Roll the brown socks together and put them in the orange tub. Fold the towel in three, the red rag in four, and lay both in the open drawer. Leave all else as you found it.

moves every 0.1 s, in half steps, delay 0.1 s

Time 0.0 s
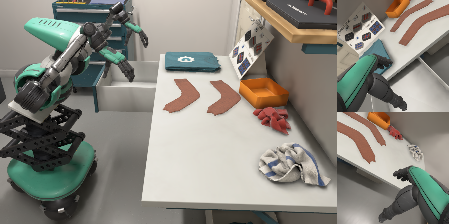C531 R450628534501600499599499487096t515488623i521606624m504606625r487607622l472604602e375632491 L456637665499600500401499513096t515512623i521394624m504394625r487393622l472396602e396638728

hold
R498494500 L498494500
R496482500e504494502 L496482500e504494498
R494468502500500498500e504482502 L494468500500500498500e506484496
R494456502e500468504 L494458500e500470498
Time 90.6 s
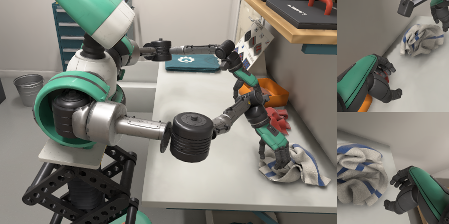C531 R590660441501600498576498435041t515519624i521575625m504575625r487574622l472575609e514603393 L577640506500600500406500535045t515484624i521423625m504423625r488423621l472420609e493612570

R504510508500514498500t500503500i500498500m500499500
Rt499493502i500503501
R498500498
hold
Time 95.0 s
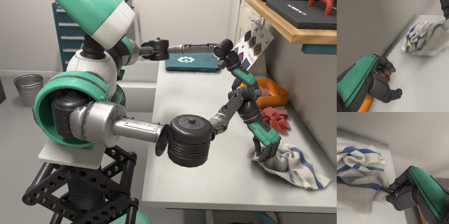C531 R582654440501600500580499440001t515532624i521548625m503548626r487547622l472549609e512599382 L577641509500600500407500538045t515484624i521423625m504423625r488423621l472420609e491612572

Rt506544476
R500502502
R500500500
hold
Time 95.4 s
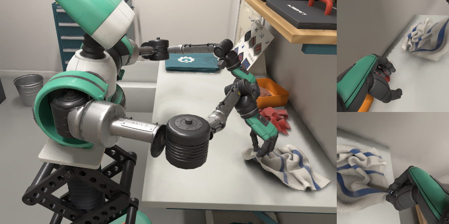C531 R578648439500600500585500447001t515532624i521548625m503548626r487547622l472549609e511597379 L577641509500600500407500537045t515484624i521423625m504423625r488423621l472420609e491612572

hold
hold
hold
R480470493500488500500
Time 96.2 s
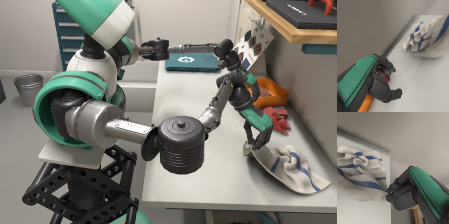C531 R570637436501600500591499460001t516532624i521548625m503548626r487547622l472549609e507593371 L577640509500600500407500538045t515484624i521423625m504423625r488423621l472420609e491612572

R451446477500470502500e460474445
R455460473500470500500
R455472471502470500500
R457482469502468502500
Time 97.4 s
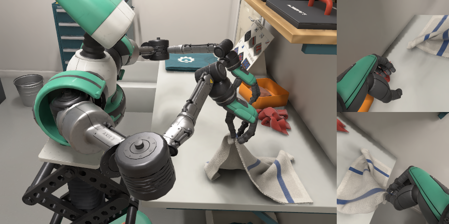C531 R554625426500600500600500497001t517532624i521548625m503547626r487547622l472549609e490590351 L577641509500600500407500537045t515484624i521423625m504423625r488423621l472420609e491612572

hold
L500500500
hold
hold
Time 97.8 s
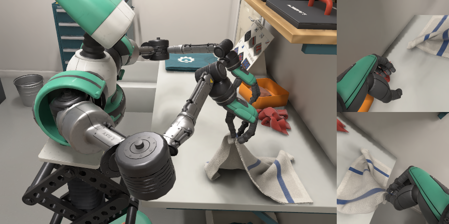C531 R554624426500600500600500497001t517532624i521548625m503547626r487547622l472549609e490590351 L577641509500600500407500538045t515484624i521423625m504423625r488423621l472420609e491612572

hold
hold
R493466522500498500500
R487434544500494500500
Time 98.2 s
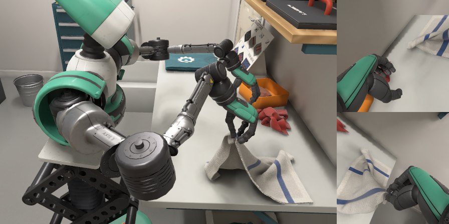C531 R554624426500600500600500497001t517532624i521548625m503547626r487547622l472549609e490590351 L577641509500600500407500538045t515484624i521423625m504423625r488423621l472420609e491612572

R484418560500492500500
R482426565500492500500e533460545
R484434568500494500500e533454553
R486440574500494500500
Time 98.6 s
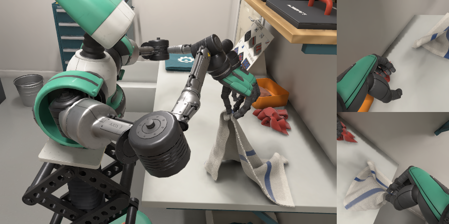C531 R551610437500600500600500501001t517532624i521549625m503547625r487547622l472549609e496583358 L577641509500600500407500537045t515484624i521423625m504423625r488423621l472420609e491612572

R486446582500494500500
R484456582
R490474554500498500500
R497488520
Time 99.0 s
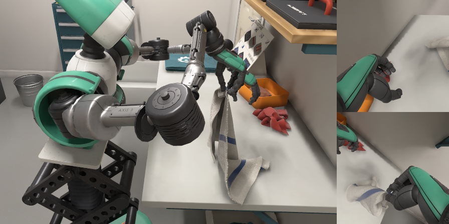C531 R548600453500600500600500505001t517532624i521549625m503547625r487547622l472549609e503575371 L577641509500600500407500538045t515484624i521423625m504423625r488423621l472420609e491612572

hold
hold
hold
hold
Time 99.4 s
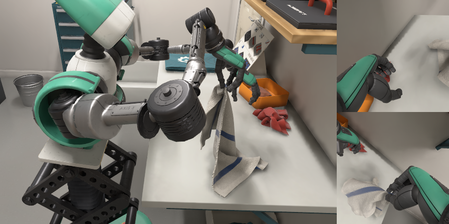C531 R548598455500600500600500505001t517532624i521549625m503547625r487547622l472549609e504574374 L577641509500600500407500538045t515484624i521423625m504423625r488423621l472420609e491612572

R498500502
hold
hold
hold
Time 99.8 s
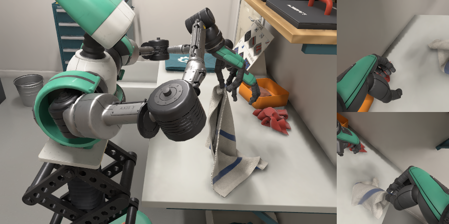C531 R547598456500600500600500505001t517532624i521549625m503547625r487547622l472549609e504574374 L577641509500600500407500537045t515484624i521423625m504423625r488423621l472420609e491612572

hold
hold
hold
hold
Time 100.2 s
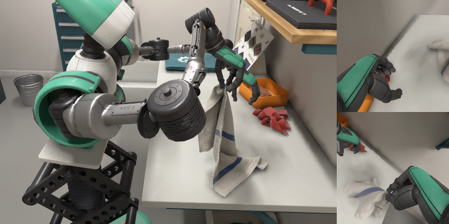C531 R547598456500600500600500505001t517532624i521549625m503547625r487547622l472549609e504574374 L577641509500600500407500537045t515484624i521423625m504423625r488423621l472420609e491612572

hold
hold
hold
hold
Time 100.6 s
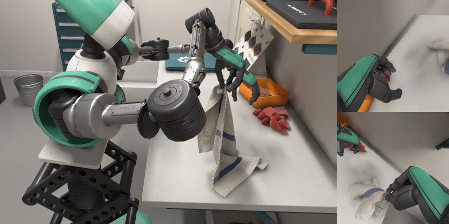C531 R547598456500600500600500505001t517532624i521549625m503547625r487547622l472549609e504574374 L577641509500600500407500537045t515484624i521423625m504423625r488423621l472420609e491612572

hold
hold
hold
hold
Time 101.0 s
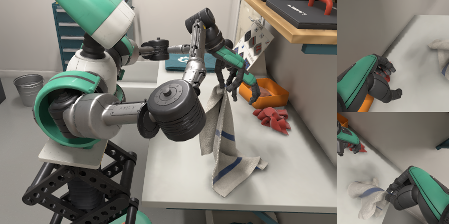C531 R547598456500600500600500505001t517532624i521549625m503547625r487547622l472549609e504574374 L577641509500600500407500538045t515484624i521423625m504423625r488423621l472420609e491612572

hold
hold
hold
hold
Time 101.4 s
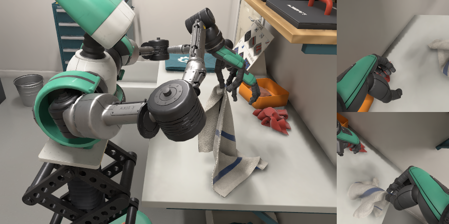C531 R547598456500600500600500505001t517532624i521549625m503547625r487547622l472549609e504574374 L577641509500600500407500538045t515484624i521423625m504423625r488423621l472420609e491612572

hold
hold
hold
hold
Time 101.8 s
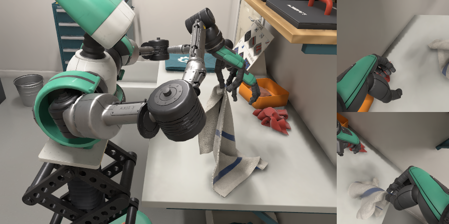C531 R547598456500600500600500505001t517532624i521549625m503547625r487547622l472549609e504574374 L577641509500600500407500538045t515484624i521423625m504423625r488423621l472420609e491612572

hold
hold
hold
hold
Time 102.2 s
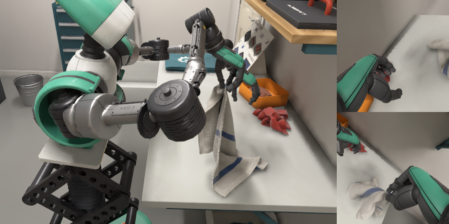C531 R547598456500600500600500505001t517532624i521549625m503547625r487547622l472549609e504574374 L577641509500600500407500538045t515484624i521423625m504423625r488423621l472420609e491612572

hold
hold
R525518533 Lt500499500r500503500l500504500
R548538565 Lt501489498i500505499m500503499
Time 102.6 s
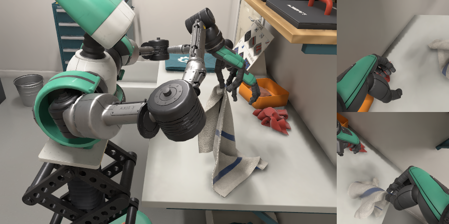C531 R547598456500600500600500505001t517532624i521549625m503547625r487547622l472549609e504574374 L577641509500600500407500538045t515484624i521423625m504423625r488423621l472420609e491612572

R556552568 Lt500498500i500502500m500502500r500501500l500501500
R547554545500498500500e519518537 Lt500492499i500504500m500503500r500502500l500501500
R528556493502496500500e502520488 Lt501481496i500510499m500506499r500501500
R510556446502496498500 L496498496t500498500i500501500m500501500
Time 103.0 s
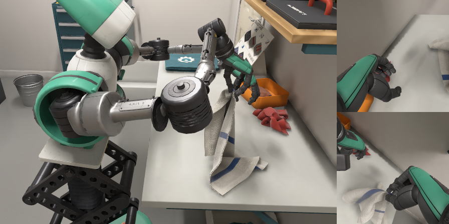C531 R558609468499600499600501506001t517532624i521549625m503547625r487547622l472549609e510577384 L577641509500600500407500537035t515477624i521427625m504426625r488425621l472423609e491612572

R498558412502494498500 L490500490500496500500t499507501
R491560404502494500500 L484504484500492500500m500498501
R487562404500494500500 L473514477500488500500
R485564406500494500500 L465518469500484500500
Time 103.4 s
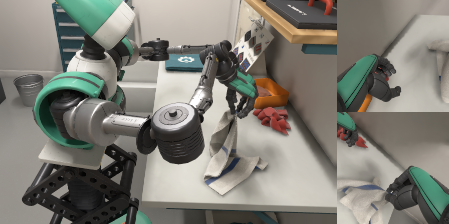C531 R558620453500600501600500509001t517532624i521549625m503547625r487547622l472549609e505585369 L575641507500600500406500535035t515477624i521428625m504426625r488426621l472424609e491612572

R485564406500494500500e438532418 L461520463500482500500e500502498
R483564404500494502500 L459520457500482500500
R483562404500494502500 L455520449500482500500
R481566406500494502500 L452524441500480500500
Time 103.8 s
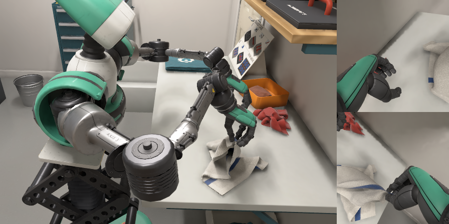C531 R555633433500600501599499514001t517532624i521549625m503547625r487547622l472549609e492592352 L568645500501600500403501523038t514480624i521427625m504426625r488426621l472424609e491613572

R481564406500492500500 L452522437500478500500
R482560412500492500500 L454520439500480500500
R488538444 L469512459500488502500
R495514480 L488506484
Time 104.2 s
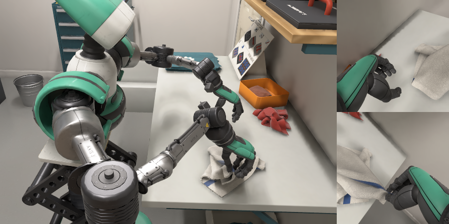C531 R551648412500600501598500519001t517532624i521549625m503547625r487547622l472549609e475598340 L557650487501600500400501508038t514480624i521427625m504426625r488426621l472424609e495618566

hold
hold
hold
hold
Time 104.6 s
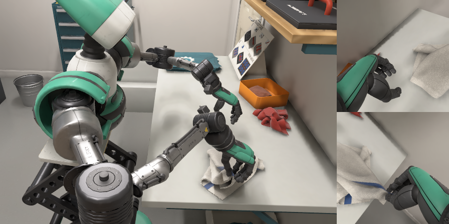C531 R551648412500600500598500519001t517532624i521549625m503547625r487547622l472549609e473599339 L556651486500600500400500507038t514480624i521427625m504426625r488426621l472424609e497619564

R500498498 L498498498
R500498498 L498498498
hold
hold
hold
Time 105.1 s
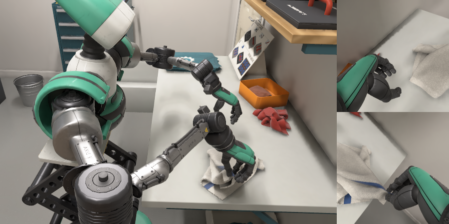C531 R551648411500600500598500519001t517532624i521549625m503547625r487547622l472549609e473599339 L556651486500600500400500507038t514480624i521427625m504426625r488426621l472424609e497619564

B496501500
B486503500
B471505500
B456508500
B445510500
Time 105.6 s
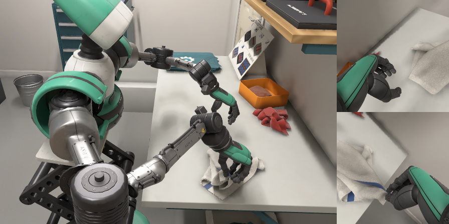C531 R549649412499600501598501519001t517532624i521549625m503547625r487547622l472549609e468599340 L554651486499600501400499507038t514480624i521427625m504426625r488426621l472424609e491619565

B440512500
B441511500
B447510500
R504504498500500500500 B457508500
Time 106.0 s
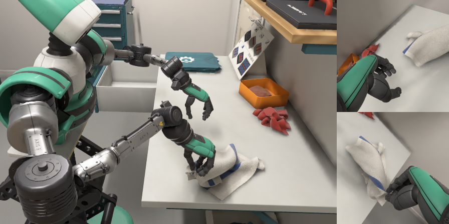C531 R522648417500600500598500519001t517532624i521549625m503547625r487547622l472549609e444599345 L527650492500600500400500507038t514480624i521427625m504426625r488426621l472424609e468619571

L504502498500500500500 B470506501
B485503500
R508502500
hold
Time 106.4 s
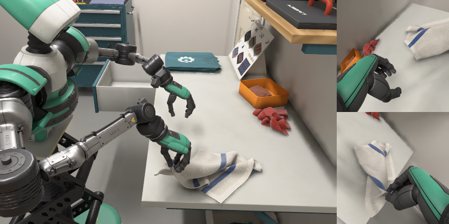C531 R508648420501600500598499519001t517532624i521549625m503547625r487547622l472549609e430599348 L512650495501600500400501507038t514480624i521427625m504426625r488426621l472424609e454619574

hold
hold
hold
hold
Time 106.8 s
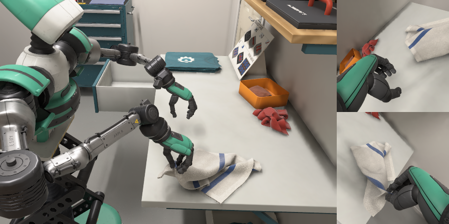C531 R510648420500600500598500519001t517532624i521549625m503547625r487547622l472549609e431599348 L514651495500600500400500507038t514480624i521427625m504426625r488426621l472424609e455619574

hold
hold
hold
hold
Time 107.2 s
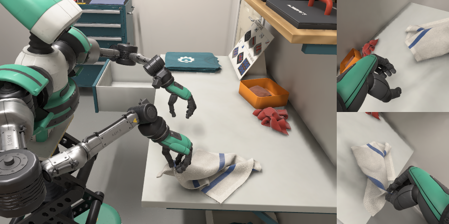C531 R509648420500600500598500519001t517532624i521549625m503547625r487547622l472549609e431599348 L514651495500600500400500507038t514480624i521427625m504426625r488426621l472424609e454619574

hold
hold
hold
hold
R516460506500512500500 L498492496488492498500t501506500i500494500m500494500r500494500l500494500
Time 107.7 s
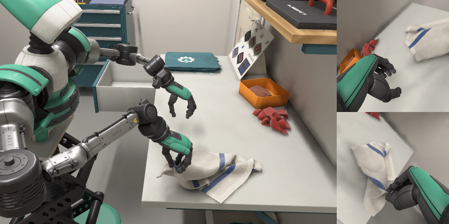C531 R509648420500600500598500519001t517532624i521549625m503547625r487547622l472549609e431599348 L514651495500600500400500507038t514480624i521427625m504426625r488426621l472424609e454619574

R532422513500526500500 L498482494476484499500t501511500i500488500m500489500r500489500l501492500
R541400519498532500500 L498478494468480499500
R541404519498532500500 L496480494468480499500t500506500l500495500
R540402517498532500500e557458542 L496482492468478497500l499496500
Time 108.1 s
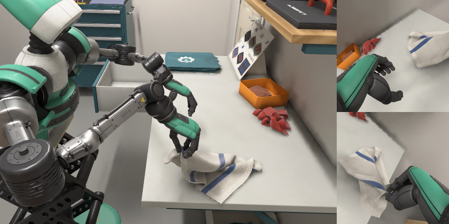C531 R515633423500600500600500502001t517532624i521549625m503547625r487547622l472549609e438595352 L514647493502599484400501496058t515489624i521416625m504416625r488416621l473417609e452619575

R540404517500532500500e555456546 L496480492470478497500
R543408519500532500500e553452553 L496480490470480497500l500499500
R543416521498532500500 L496484490470480495500
R545420525498532500500 L498486490468482493500
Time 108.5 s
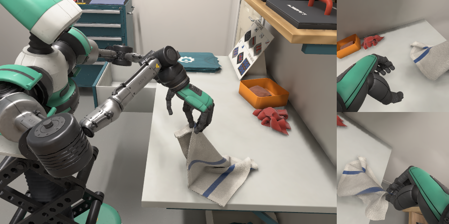C531 R523616426500600501598500482001t517532624i521549625m503547626r487547622l472549609e449587362 L513644491507594466402501483060t515491624i521416625m504416625r488415621l472413609e449621578

R547424529500530500500 L498488490470482491500
R549428529500530498500 L498488490470482491500
R549430529498532498500 L496488490470480489500
R547430529498532500500 L496490490470480489500e480512509
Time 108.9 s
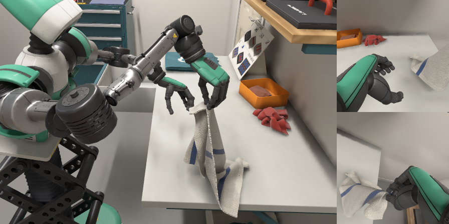C531 R534598432500600500591500458001t516532624i522549625m503547626r487547622l472549609e459578376 L513640488519582446405501468060t515491624i521416625m504416625r488415621l472413609e445624580

R545434529500530500500 L496490490472482491500
R528458517500520498500 L498494494482490495500
R510484506
L500498498
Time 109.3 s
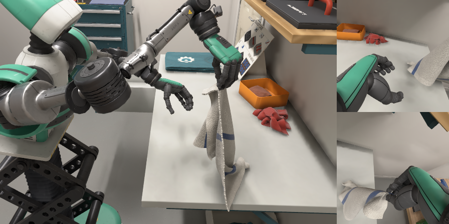C531 R541588437499600500582501443001t516532624i522549625m503547626r487547622l472549609e465571393 L513638486530571436409500458060t515491624i521416625m504416625r488415621l472413609e441627581

L498498498500500500500
hold
L500500500
L500500500
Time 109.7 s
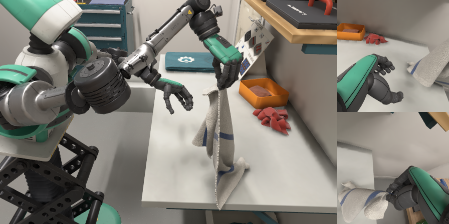C531 R541588436500600500582500443001t516532624i522549625m503547626r487547622l472549609e465571393 L513638486530571436409500458060t515491624i521416625m504416625r488415621l472413609e441627581

hold
R498500500
hold
hold
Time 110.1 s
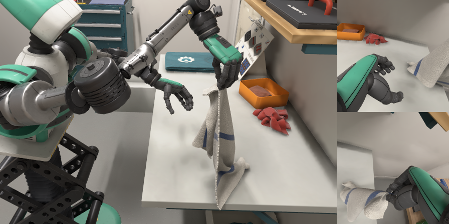C531 R541588437500600500582500443001t516532624i522549625m503547626r487547622l472549609e465571393 L513638486530571436409500458060t515491624i521416625m504416625r488415621l472413609e441627581

hold
hold
R500498500
hold
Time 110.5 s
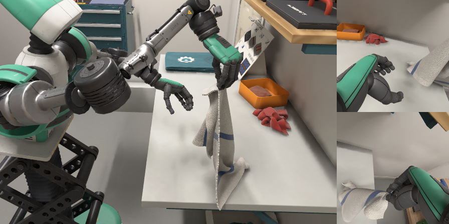C531 R541588437500600500582500443001t516533624i522549625m503547626r487547622l472549609e465571393 L513638486530571436409500458060t515491624i521416625m504416625r488415621l472413609e441627581

hold
hold
hold
hold
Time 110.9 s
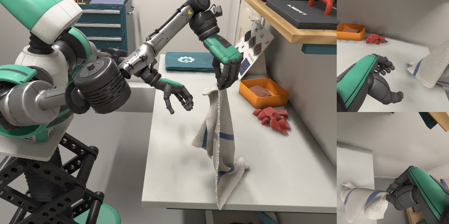C531 R541588437500600500582500443001t516533624i522549625m503547626r487547622l472549609e465571393 L513638486530571436409500458060t515491624i521416625m504416625r488415621l472413609e441627581

hold
hold
hold
hold
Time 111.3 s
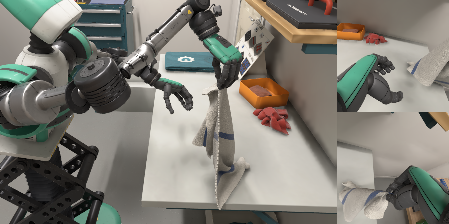C531 R541588437500600500582500443001t516533624i522549625m503547626r487547622l472549609e465571393 L513638486530571436409500458060t515491624i521416625m504416625r488415621l472413609e441627581

hold
hold
hold
hold
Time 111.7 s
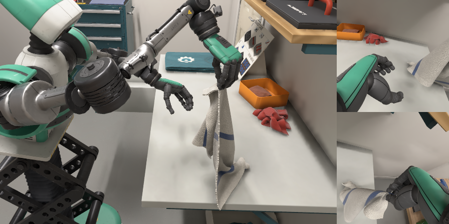C531 R541588437500600500582500443001t516532624i522549625m503547626r487547622l472549609e465571393 L513638486530571436409500458060t515491624i521416625m504416625r488415621l472413609e441627581

hold
hold
hold
L500500494500498500500
L503504468496486496500t500506500i500495500m500494500r500494500l501497500
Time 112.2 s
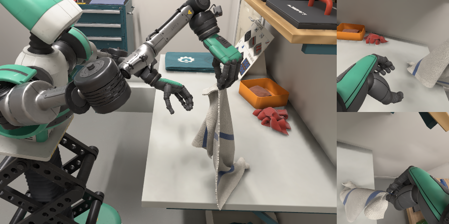C531 R541588437500600500582500443001t516533624i522549625m503547626r487547622l472549609e465571393 L513638486530571436409500458060t515491624i521416625m504416625r488415621l472413609e441627581

L508508436490474492500i500494500
L510510416488466490500
L508510412488464490500l499497499e555552386
L508508414488464490500e549540385
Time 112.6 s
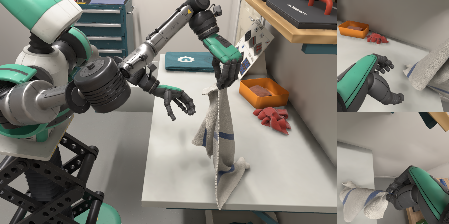C531 R541588437500600500582500443001t516533624i522549625m503547626r487547622l472549609e465571393 L515640475542566438417501444071t515496624i521410625m504410625r488410621l473410609e449636568

L508508420488468490500e539532387
L514512434492476494500l500499500e525522407
L523514449496486496500e516510434
L531516463e511502458
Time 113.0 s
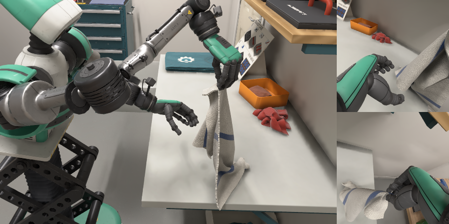C531 R541588437500600500582500443001t516533624i522549625m503547626r487547622l472549609e465571393 L518642459559559444431500427072t515497624i521410625m504410625r488409621l472408608e457643546

L533520471e507502470
L537520473e507498474
L533518475e507498476
L520512483e506498486
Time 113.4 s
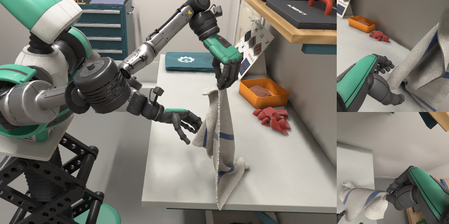C531 R541588437500600500582500443001t516533624i522549625m503547626r487547622l472549609e465571393 L525645452561558446433500426072t515497624i521410625m504410625r488409621l472408608e459643538

hold
hold
hold
hold
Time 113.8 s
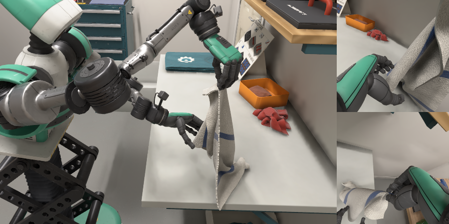C531 R541588437500600500582500443001t516533624i522549625m503547626r487547622l472549609e465571393 L528647450561558445433500426072t515497624i521410625m504410625r488409621l472408608e460643536

R500500500
L500500502
hold
hold
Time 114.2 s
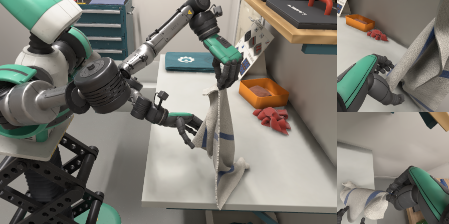C531 R541588437500600500582500443001t516533624i522549625m503547626r487547622l472549609e465571393 L528647450561558445433500426072t515497624i521410625m504410625r488409621l472408608e460643536

hold
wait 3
Lt500494500i500507500m500505500r500506500l500505501
L502498502
Li500507500m500505500l500505501
